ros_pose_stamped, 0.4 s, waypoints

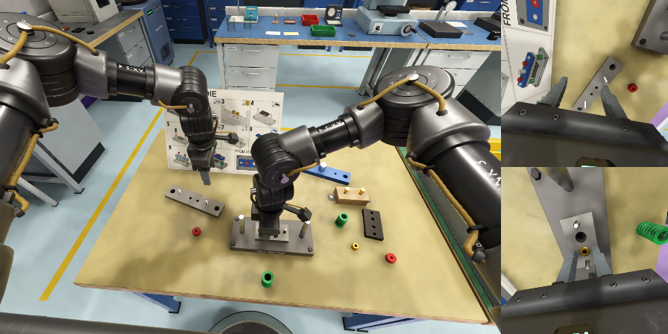R 395 -21 53, 0 0 -100, -100 0 0, 29. L 544 169 112, 0 0 -100, -100 0 0, 62. Base. Camera 128 6 628, 66 5 -75, 8 -100 0
right_pose: {position: {x: 0.3953, y: -0.0208, z: 0.0530}, orientation: {x: -0.707, y: 0.707, z: -0.001, w: 0.001}}
right_gripper: {position: 0.0294}
left_pose: {position: {x: 0.5436, y: 0.1692, z: 0.1122}, orientation: {x: -0.706, y: 0.708, z: 0.000, w: 0.001}}
left_gripper: {position: 0.0619}
base: {forward: 0.0000, left: 0.0000, turn_left: 0.000}

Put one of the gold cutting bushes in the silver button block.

right_pose: {position: {x: 0.3945, y: -0.0208, z: 0.0952}, orientation: {x: -0.707, y: 0.707, z: -0.002, w: 0.001}}
right_gripper: {position: 0.0296}
left_pose: {position: {x: 0.5436, y: 0.1693, z: 0.1123}, orientation: {x: -0.706, y: 0.708, z: 0.001, w: 0.001}}
